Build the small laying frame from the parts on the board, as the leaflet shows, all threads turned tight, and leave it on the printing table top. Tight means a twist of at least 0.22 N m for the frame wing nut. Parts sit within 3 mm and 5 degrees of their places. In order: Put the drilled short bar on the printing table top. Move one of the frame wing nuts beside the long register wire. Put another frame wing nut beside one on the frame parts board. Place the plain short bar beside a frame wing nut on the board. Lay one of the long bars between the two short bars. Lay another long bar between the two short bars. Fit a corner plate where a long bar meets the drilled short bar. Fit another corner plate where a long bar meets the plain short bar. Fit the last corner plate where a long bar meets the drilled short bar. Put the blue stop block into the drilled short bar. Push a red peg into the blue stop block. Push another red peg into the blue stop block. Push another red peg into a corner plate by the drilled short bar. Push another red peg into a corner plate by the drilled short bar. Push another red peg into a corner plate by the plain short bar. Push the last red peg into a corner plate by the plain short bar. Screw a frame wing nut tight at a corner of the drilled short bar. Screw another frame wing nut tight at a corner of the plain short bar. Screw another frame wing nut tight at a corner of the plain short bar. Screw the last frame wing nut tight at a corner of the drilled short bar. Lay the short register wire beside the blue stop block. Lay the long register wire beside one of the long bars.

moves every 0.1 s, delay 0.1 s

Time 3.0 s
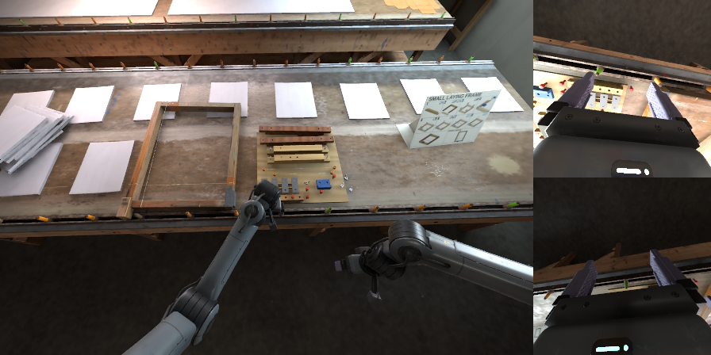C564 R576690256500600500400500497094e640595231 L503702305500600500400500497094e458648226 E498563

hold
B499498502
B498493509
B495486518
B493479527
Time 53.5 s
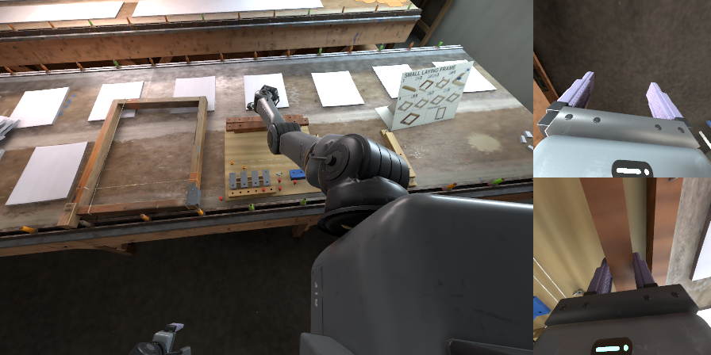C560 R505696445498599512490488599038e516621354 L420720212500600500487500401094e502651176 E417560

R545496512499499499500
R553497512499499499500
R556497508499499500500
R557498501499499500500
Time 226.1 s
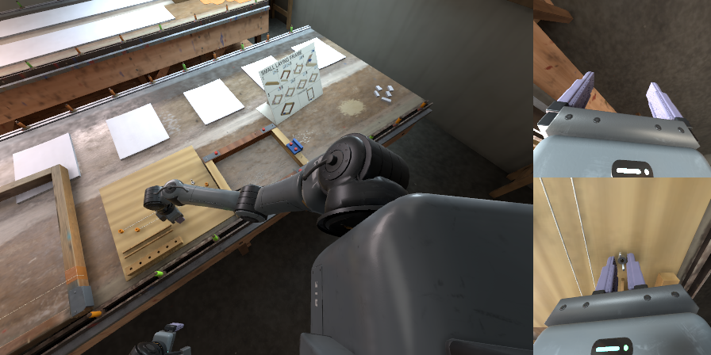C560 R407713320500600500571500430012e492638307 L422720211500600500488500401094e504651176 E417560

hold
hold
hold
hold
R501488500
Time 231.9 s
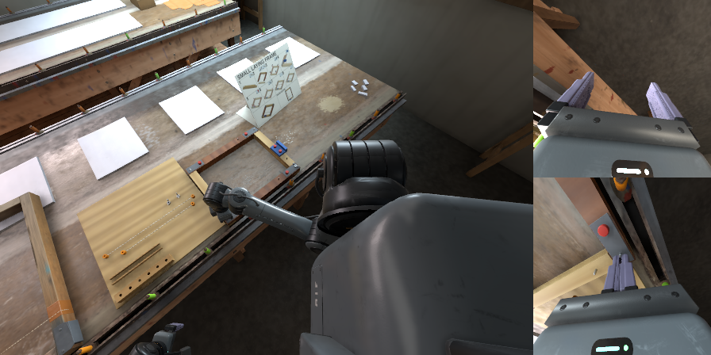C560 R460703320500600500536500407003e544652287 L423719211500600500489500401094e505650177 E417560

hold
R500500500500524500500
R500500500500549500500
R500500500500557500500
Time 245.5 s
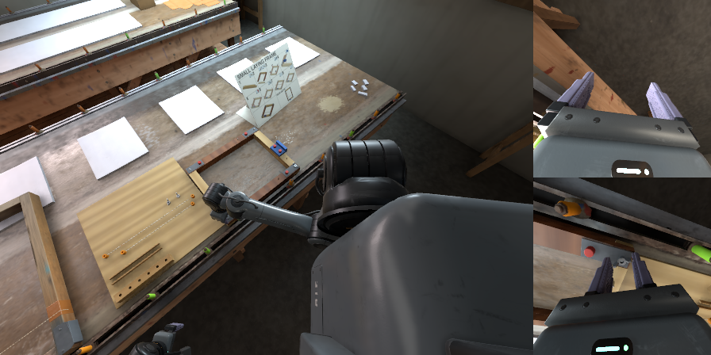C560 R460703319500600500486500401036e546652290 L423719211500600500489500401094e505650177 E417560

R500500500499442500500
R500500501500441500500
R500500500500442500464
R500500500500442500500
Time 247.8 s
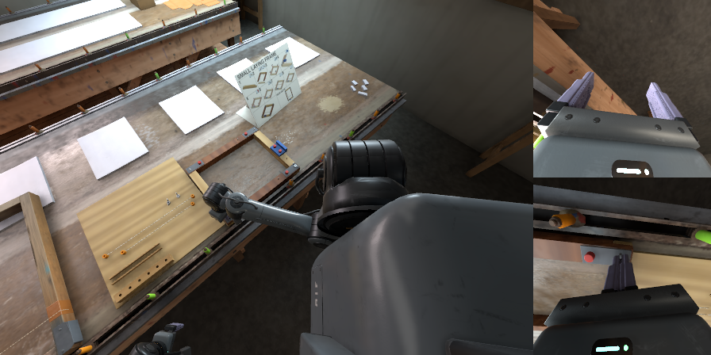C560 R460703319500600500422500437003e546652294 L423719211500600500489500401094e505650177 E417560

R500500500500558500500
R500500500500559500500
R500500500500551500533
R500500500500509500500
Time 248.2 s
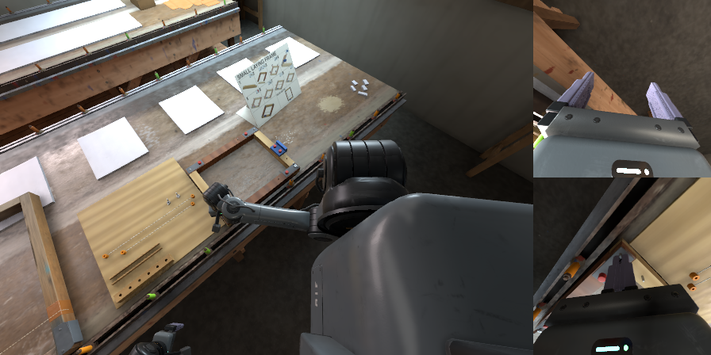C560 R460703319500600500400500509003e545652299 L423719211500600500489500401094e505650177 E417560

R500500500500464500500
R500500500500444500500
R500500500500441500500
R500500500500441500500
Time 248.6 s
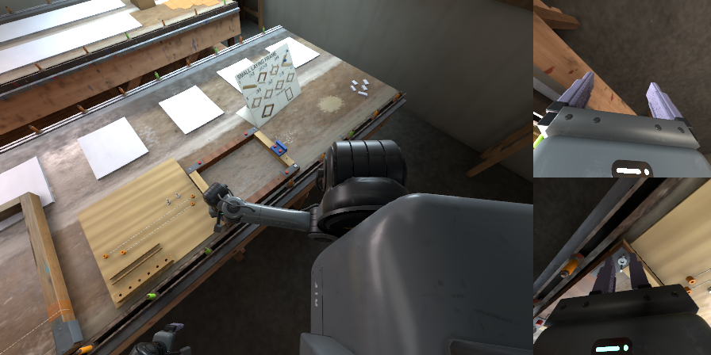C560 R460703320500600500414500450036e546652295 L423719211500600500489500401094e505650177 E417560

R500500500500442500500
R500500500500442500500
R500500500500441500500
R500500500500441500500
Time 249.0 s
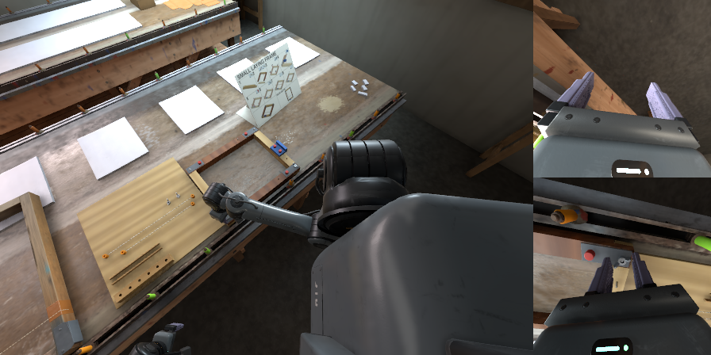C560 R460703320500600500486500401036e545652290 L423719211500600500489500401094e505650177 E417560

R500500500500442500500
R500500500500442500500
R500500500500442500464
R500500500500442500500
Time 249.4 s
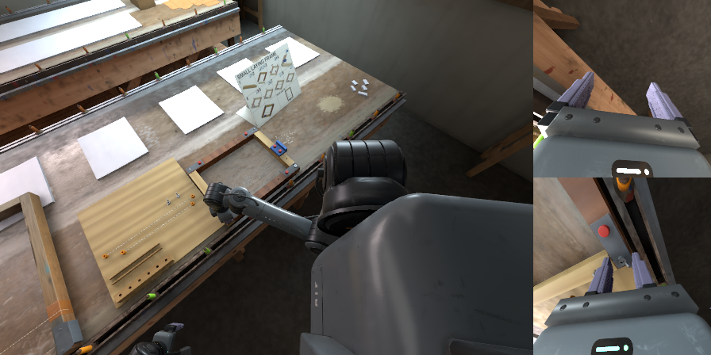C560 R460703320500600500560500420036e543652286 L423719211500600500489500401094e505650177 E417560

R500500500500450500500
R499500500500491500500
R500500500500535500500
R501500500500555500500
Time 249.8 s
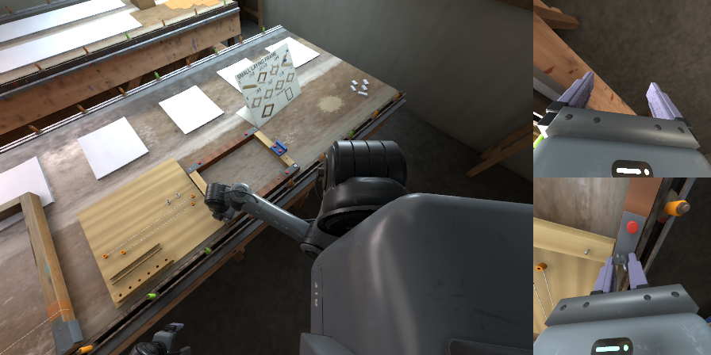C560 R460703319500600500585500447011e542652285 L423719211500600500489500401094e505650177 E417560

R500500500500559500500
R500500500500559500500
R500500500500559500500
R500500500500559500500
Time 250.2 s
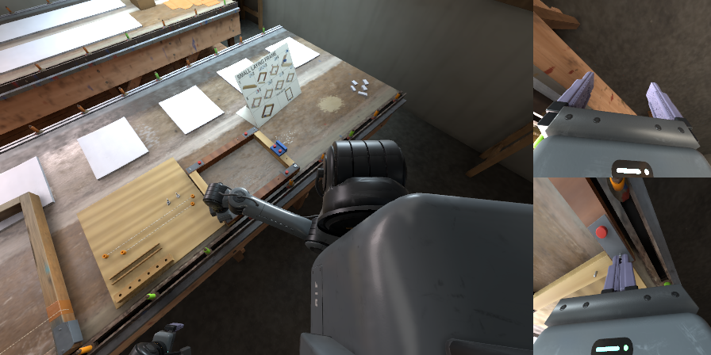C560 R460703320500600500512500401003e545652289 L423719211500600500489500401094e505650177 E417560

R500500500500558500500
R500500500500558500500
R500500500500559500500
R500500500500559500500
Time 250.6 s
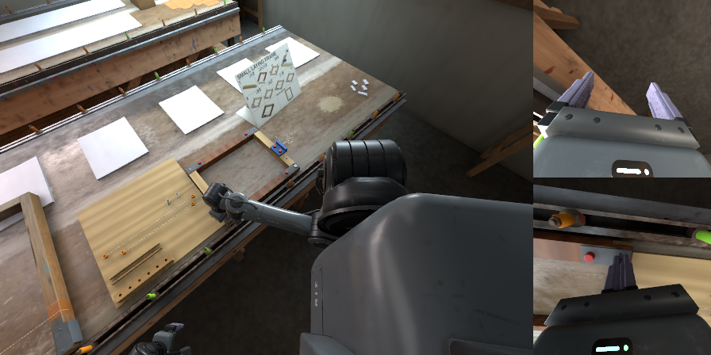C560 R460703320500600500430500429003e546652294 L423719211500600500489500401094e505650177 E417560

R500500500500558500500
R500500500500558500500
R500500500500550500533
R500500500500509500500
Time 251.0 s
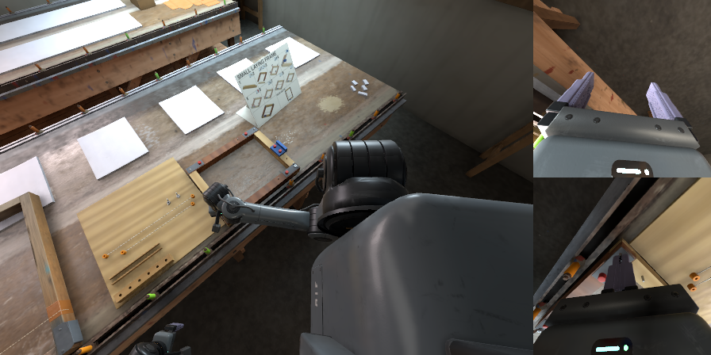C560 R460704320500600500400500509003e545652299 L423719211500600500489500401094e505650177 E417560

R500500500500465500500
R500500499500445500500
R500500499500441500500
R500500500500441500500
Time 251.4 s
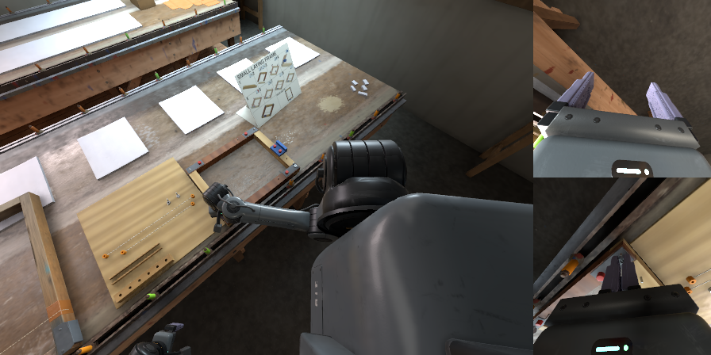C560 R460704319500600500414500450030e546652295 L423719211500600500489500401094e505650177 E417560

R500500501500441500500
R500500500500441500500
R500500500500442500500
R500500500500442500500
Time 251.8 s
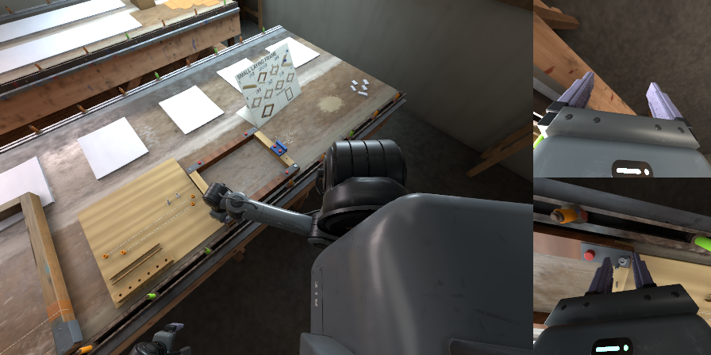C560 R460704319500600500475500403036e545652290 L423719211500600500489500401094e505650177 E417560

R500500500500442500500
R500500500500442500500
R500500500500441500464
R500500500500441500500
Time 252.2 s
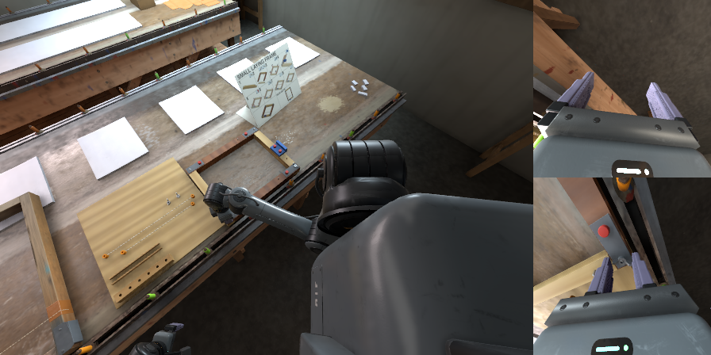C560 R460704319500600500560500420036e543652286 L423719211500600500489500401094e505650177 E417560

R500500500500450500500
R500500500500488500500
R500500500500528500500
R500500501500547500500
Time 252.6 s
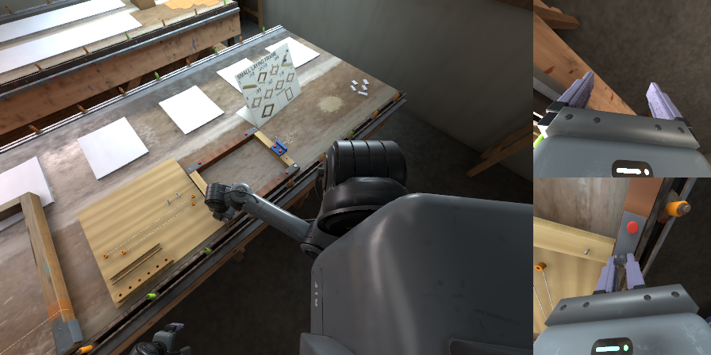C560 R460704319500600500587500451005e542652285 L423719211500600500489500401094e505650177 E417560

R500500500500550500500
R500500500500550500500
R500500500500550500500
R500500500500549500500
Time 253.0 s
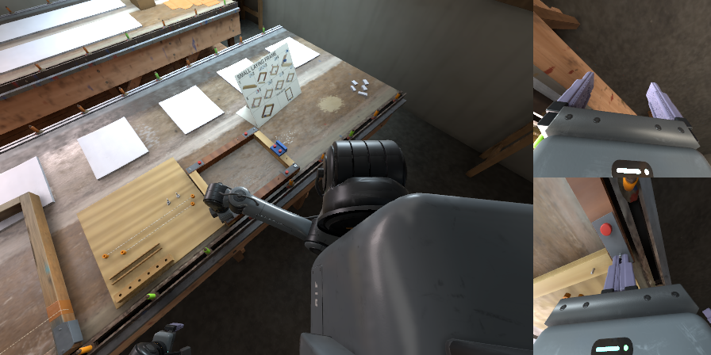C560 R460704320500600500529500404003e545652288 L423719211500600500489500401094e505650177 E417560

R500500500500549500500
R500500500500549500500
R500500500500546500500
R500500500500528500500
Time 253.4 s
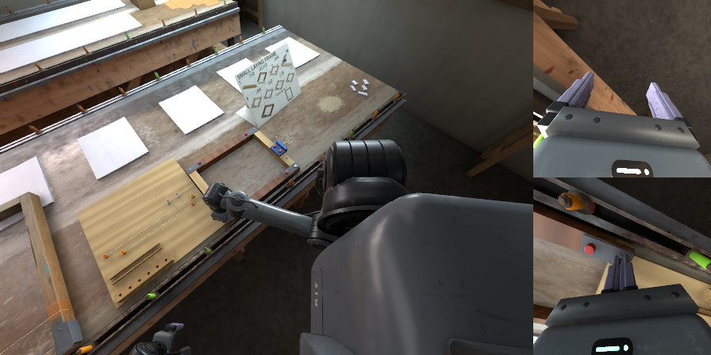C560 R460704320500600500449500414003e546652292 L423719211500600500489500401094e505650177 E417560

R500500500500510500500
hold
hold
R500500499500518500506
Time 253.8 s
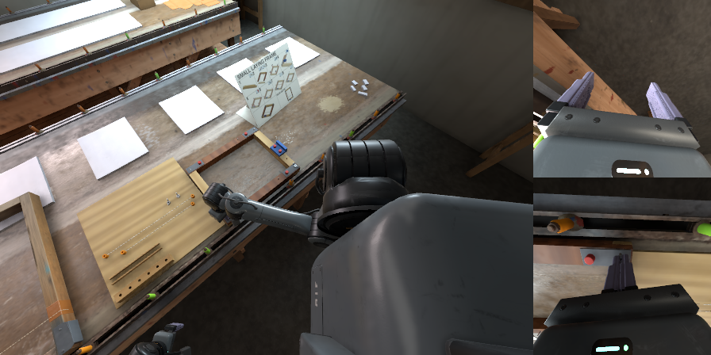C560 R460704320500600500441500419003e546652293 L423719211500600500489500401094e505650177 E417560

R501500499500537500500
R501500500500544500500
R500500499500545500500
R500500499500545500500
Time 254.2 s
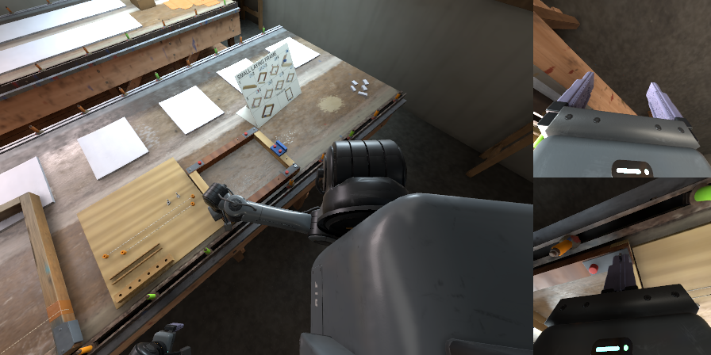C560 R460704319500600500408500461003e546652296 L423719211500600500489500401094e505650177 E417560

R500500499500544500500
R500500499500544500500
R500500499500544500500
R500500499500544500500
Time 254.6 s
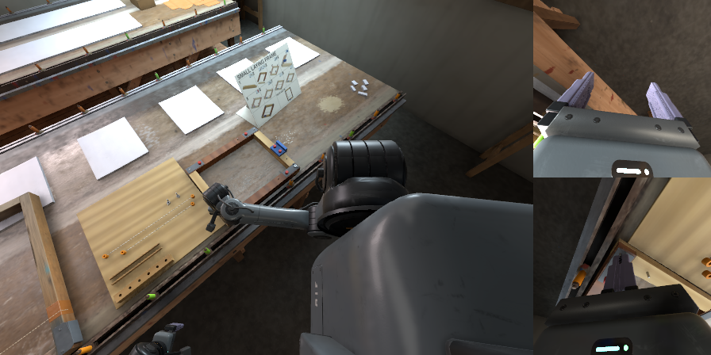C560 R460704319500600500406500535003e544652300 L423719211500600500489500401094e505650177 E417560

R500500499500545500500
R500500499500545500500
R500500499500541500500
R500500499500526500500
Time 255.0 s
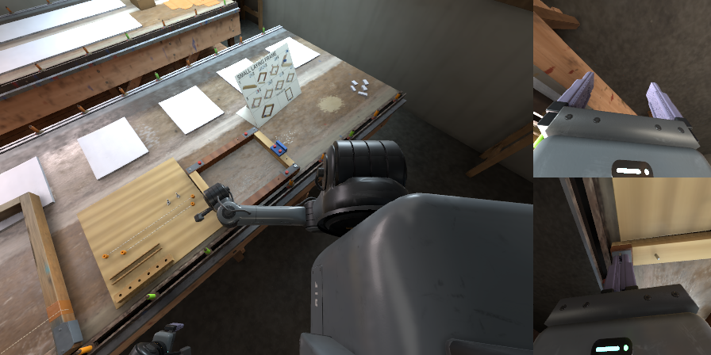C560 R460704319500600500447500585004e542651305 L423719211500600500489500401094e505650177 E417560

R500500499500510500506
hold
hold
hold
hold
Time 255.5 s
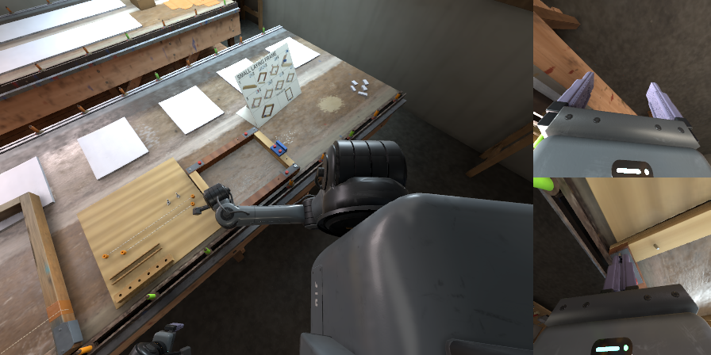C560 R460704319500600500454500589004e542651305 L423719211500600500489500401094e505650177 E417560

R500500499499476500532
R500500499499451500500
R500500500500443500500
R500500501501442500500
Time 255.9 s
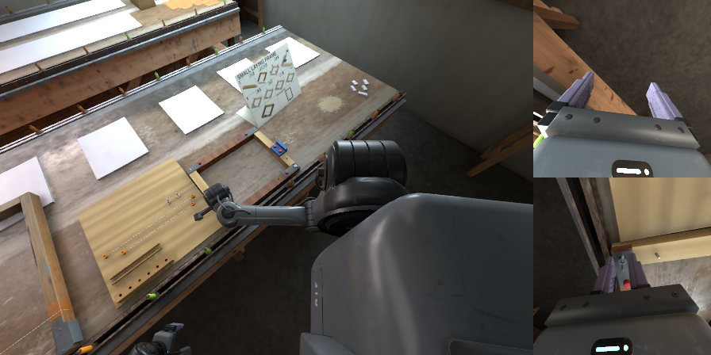C560 R460704319500600499418501558036e544652301 L423719211500600500489500401094e505650177 E417560

R500499501500442500500
R500500500500442500500
R500500500500442500500
R500500500500441500500
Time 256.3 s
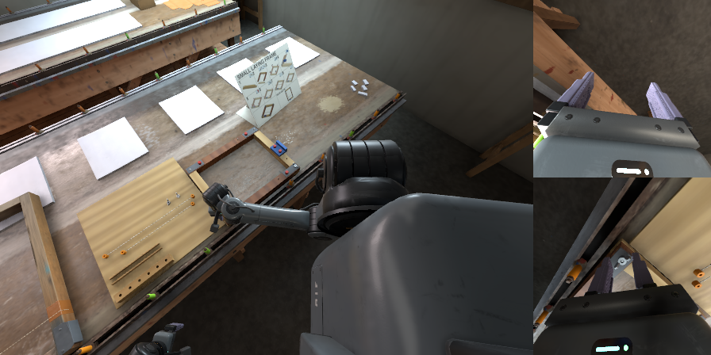C560 R460704319500600500404500472036e546652296 L423719211500600500489500401094e505650177 E417560

R500500500499441500500
R500500500499442500500
R500500500500442501500
R500500500500442501464
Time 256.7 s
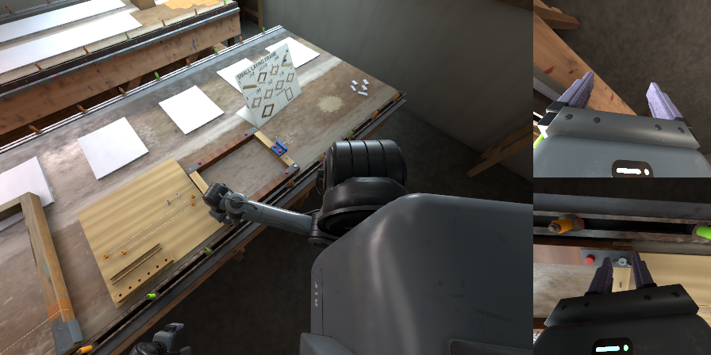C560 R460704319500600500462500408036e546652290 L423719211500600500489500401094e505650177 E417560

R500500500500442500500
R500500500500446500500
R500500500500466500500
hold
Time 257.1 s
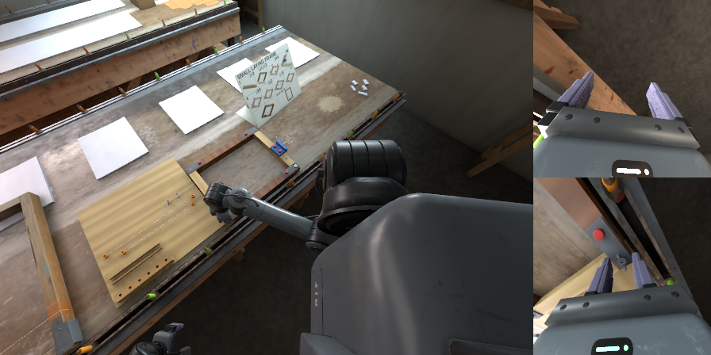C560 R460704319500600500541500409029e544652287 L423719211500600500489500401094e505650177 E417560

R500500500
R500500500500500500500
hold
hold
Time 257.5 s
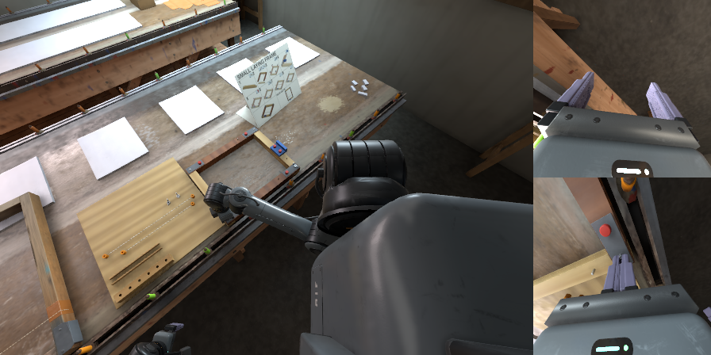C560 R460704319500600500546500411003e544652287 L423719211500600500489500401094e505650177 E417560

R500500500500515500500
R500500500500529500506
R500500500500534500500
R500500500500532500500
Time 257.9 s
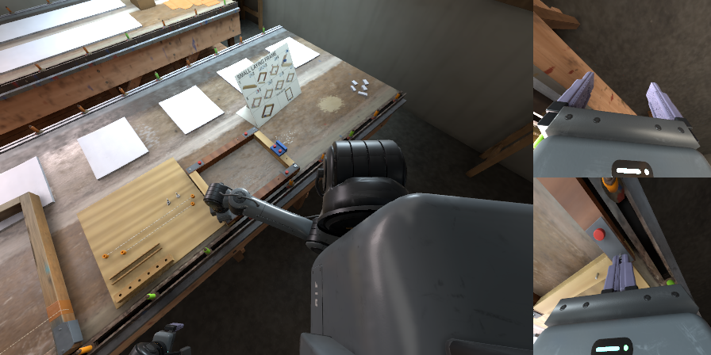C560 R460704319500600500516500401003e545652288 L423719211500600500489500401094e505650177 E417560

R500500500500521500500
R500500500500508500506
R500500500500503500506
hold
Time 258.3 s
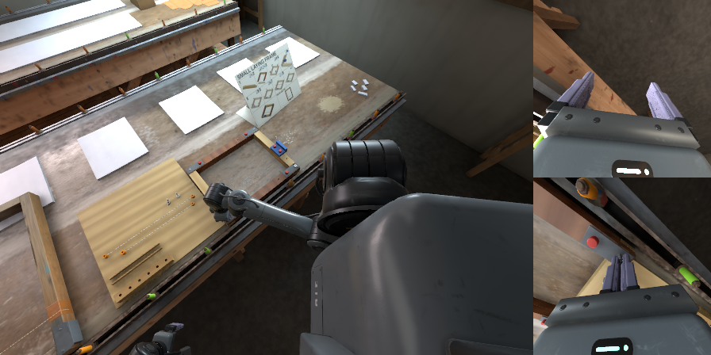C560 R460704319500600500498500400006e546652289 L423719211500600500489500401094e505650177 E417560

hold
hold
R500500500500501500514
hold
hold
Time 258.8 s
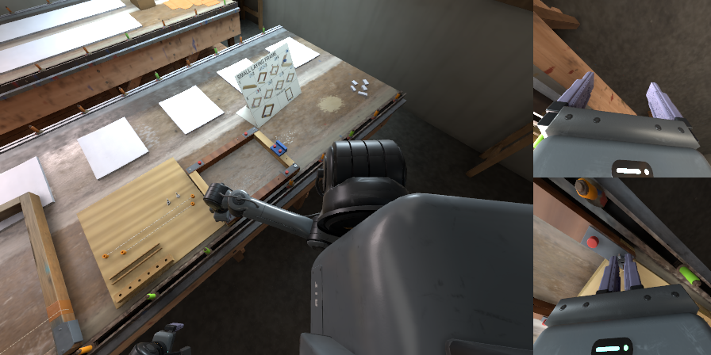C560 R460704319500600500497500400020e546652289 L423719211500600500489500401094e505650177 E417560

hold
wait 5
R499491500e495500494
R498483501500501500500
R491486504500504500500
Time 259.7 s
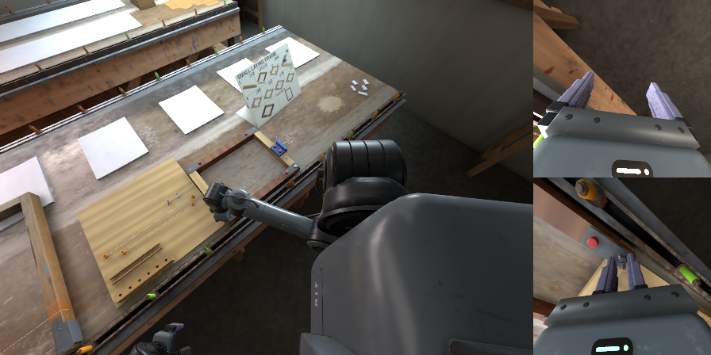C560 R460701319500600500497500400020e544652287 L423719211500600500489500401094e505650177 E417560

R483494508500507500500
R470497514500512500500
R458496519500517500500
R450495523500520500500
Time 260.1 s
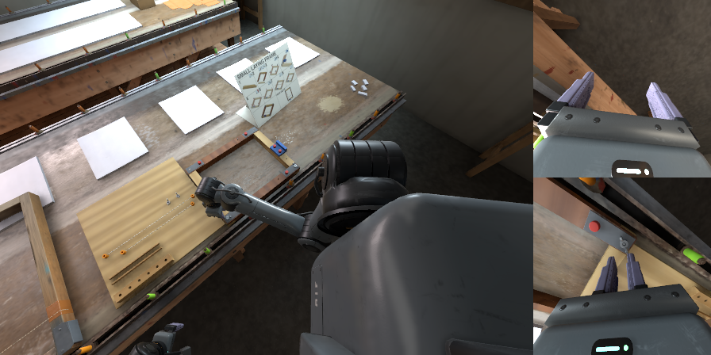C560 R450698324500600500482500402020e531652294 L423719211500600500489500401094e505650177 E417560

R447495525500522500500
R446494525500523500500
R446491525500522500500
R447485525500522500500
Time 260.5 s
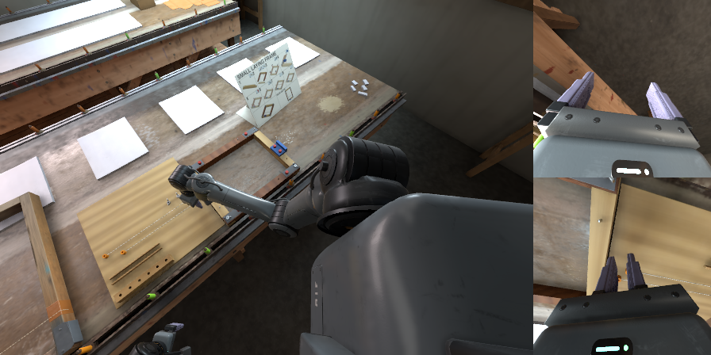C560 R426696335501600500451500413020e508645304 L423719211500600500489500401094e505650177 E417560

R449480524501521501500
R454477521501519501500
R460477519500517500500
R470481514500513500500
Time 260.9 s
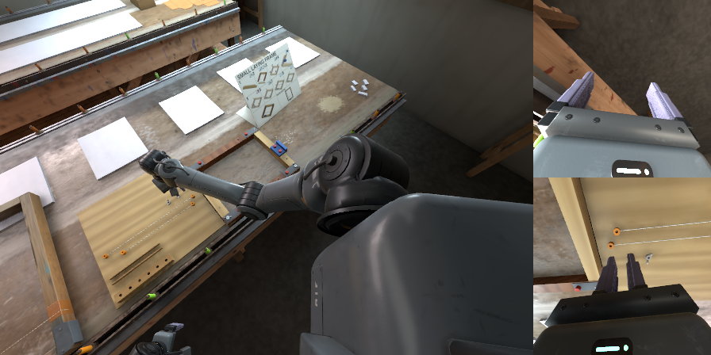C560 R405687345500600500426500432020e486631312 L423719211500600500489500401094e505650177 E417560

R480487510500508501500
R491495504500504501500
hold
R500500499
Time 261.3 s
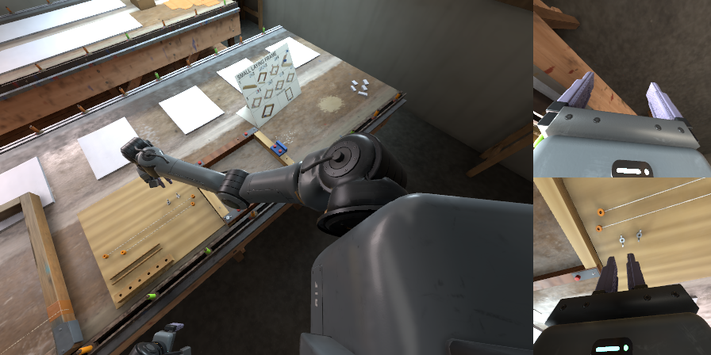C560 R397682348500600500419500441020e481626314 L423719211500600500489500401094e505650177 E417560

hold
hold
hold
R500502500 L500502500
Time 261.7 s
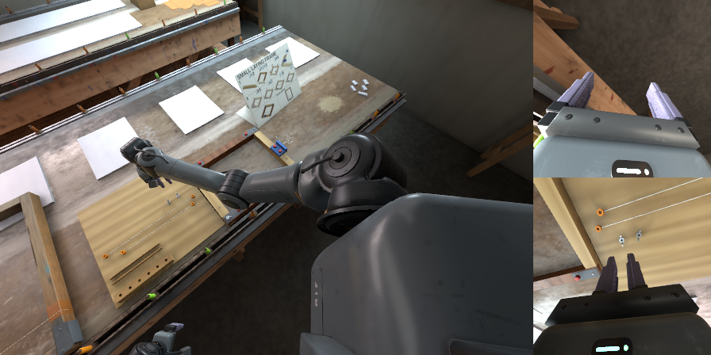C560 R397682348500600500419500441020e481626314 L423719211500600500489500401094e505650177 E417560

R500508500e500507500 L500508500e500508500
R500516500e500516500 L500515500e500517500
R501523500e500521500 L501522500e500521500
R500526500e500520500 L500526500e499520500
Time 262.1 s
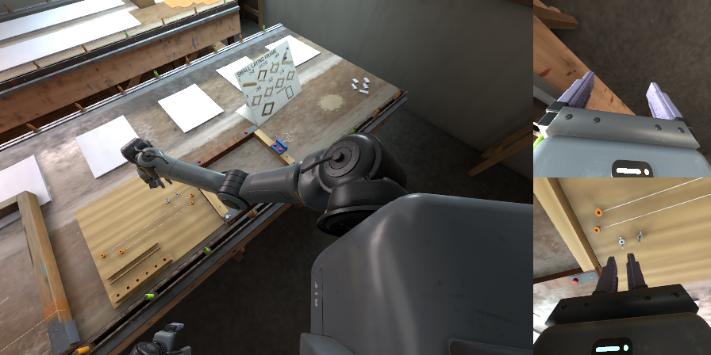C560 R396682352500600500419500441020e479625317 L421719215500600500488500401094e503649180 E417560

R500523500e500520500 L500523500e499520500
R500519500e500520500 L499519500e500520500
R500519500e500520500 L500519499e500520500
R500519500e500520501 L500519500e500520500
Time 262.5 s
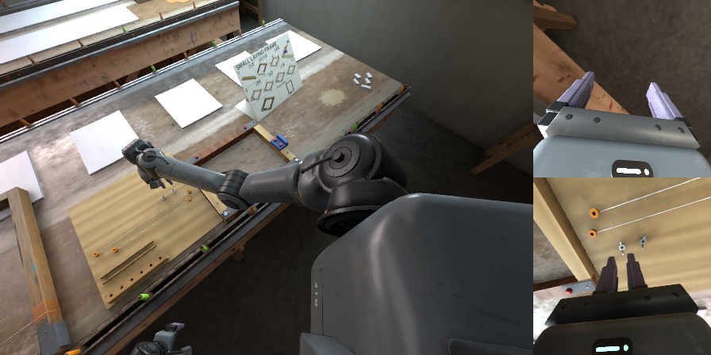C561 R391691344500600500419500441020e475633309 L417728207500600500489500401094e499657172 E417560

R500518500e500520501 L500519500e500520500
R500514500e500520500 L500514500e501520500
R500507500e500513500 L500507500e501514500
hold
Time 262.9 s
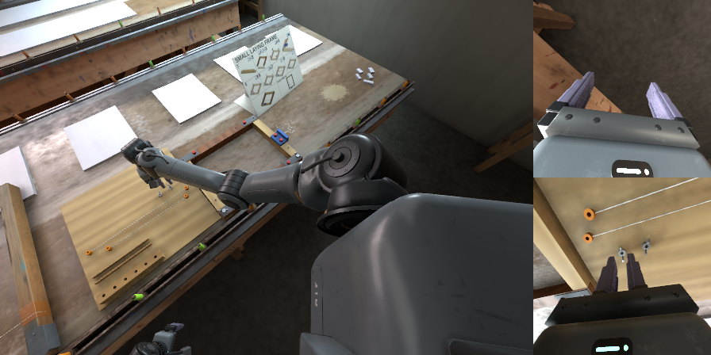C560 R397681352500600500419500441020e481625317 L423718215500600500489500401094e505648180 E417560

hold
hold
hold
R501510499
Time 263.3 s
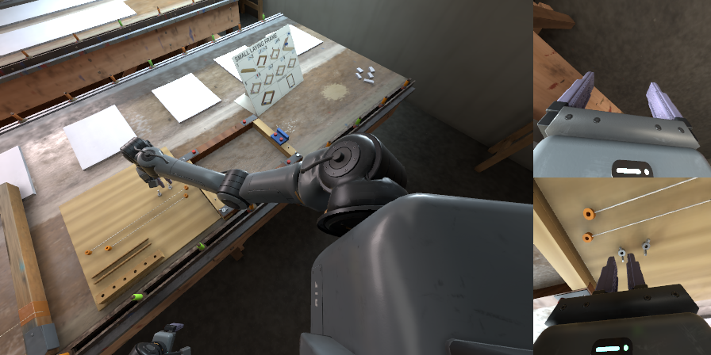C561 R400690343500600500419500441020e483634308 L425727206500600500489500401094e507658171 E417560

R501519499500500499500
R501519499
R500513500500500500480
R500507500
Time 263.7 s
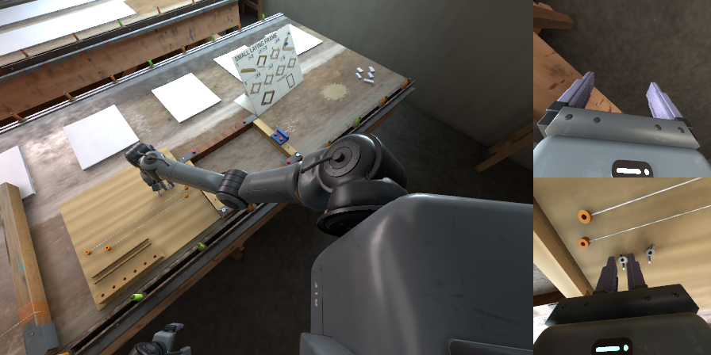C562 R400697343501600500419500441020e482633308 L425727206500600500488500401094e507658171 E417560

hold
hold
hold
hold
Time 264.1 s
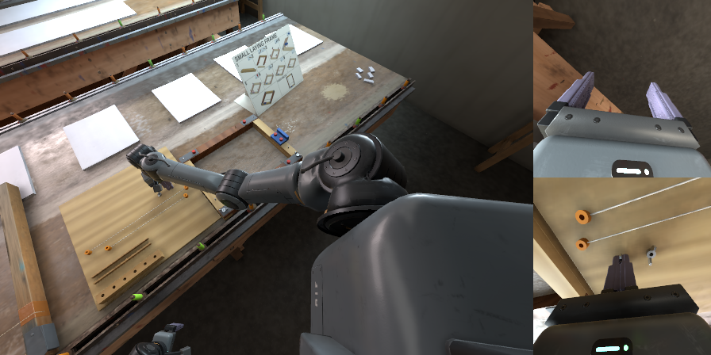C562 R400698343501600500419500441003e483633308 L425727206500600500488500401094e507658171 E417560

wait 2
R501498505500491500500
R502495511500480500500
R504493517500469500500
R506491520500462500500
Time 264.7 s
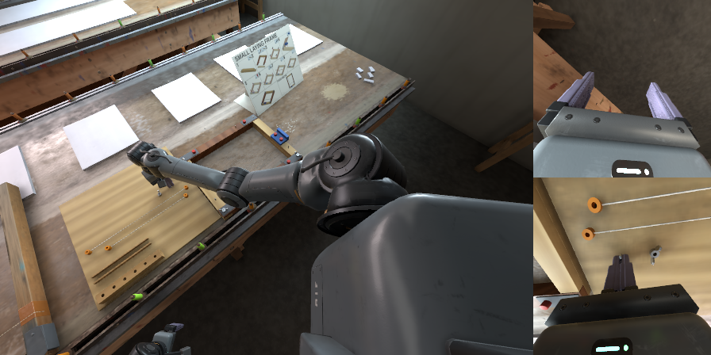C562 R401696347501600500439500421003e483633311 L425727206500600500488500401094e507658171 E417560

R507490522500458500500
R506490522500457500500
R506489522499457500500
R506489523499457500500
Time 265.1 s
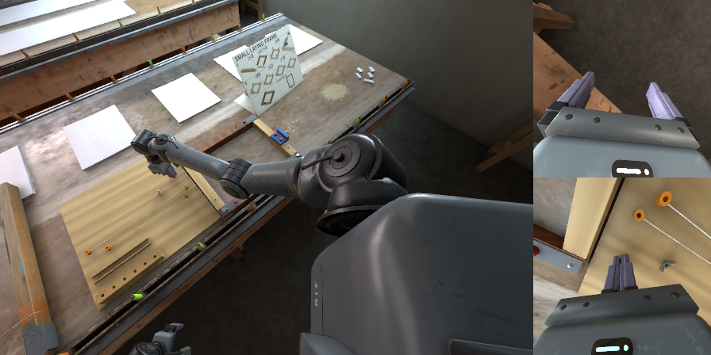C562 R404691358501600500509500400003e484631318 L425727206500600500489500401094e507658171 E417560

R506490523500456500500
R506490522500456500500
R506490521499458500500
R505490520499460500500
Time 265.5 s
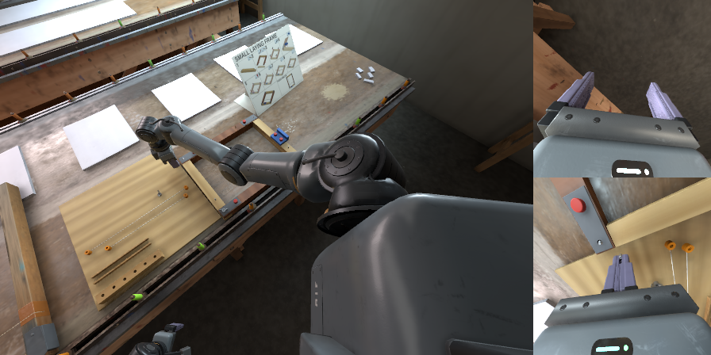C562 R406687366501600500562500422003e484624326 L425727206500600500488500401094e507658171 E417560

R504492516500468500500
R503495511500479500500
R502498505500489500500
hold
